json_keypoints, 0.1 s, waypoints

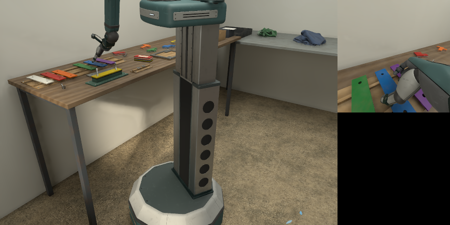R 279 -595 900, 57 -23 -79, -38 -93 0, 45, tips 15 6 124, 15 88 125, 6 44 74. Base. Camera 521 1060 1325, -37 -81 -45, -91 41 -1
{"arm": {"points": [210.7, -567.2, 994.6, 290.9, -565.0, 899.7, 266.5, -624.8, 899.6], "thumb": [14.6, 5.9, 124.2], "index": [14.7, 87.5, 125.1], "middle": [6.1, 43.6, 74.1]}, "base": [0.0, 0.0, 0.000]}

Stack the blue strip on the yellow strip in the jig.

{"arm": {"points": [207.7, -566.8, 978.8, 287.2, -563.8, 883.4, 263.6, -623.4, 883.5], "thumb": [14.6, 6.5, 124.3], "index": [14.8, 87.1, 125.1], "middle": [6.1, 43.4, 73.3]}, "base": [0.5, 0.0, -0.001]}
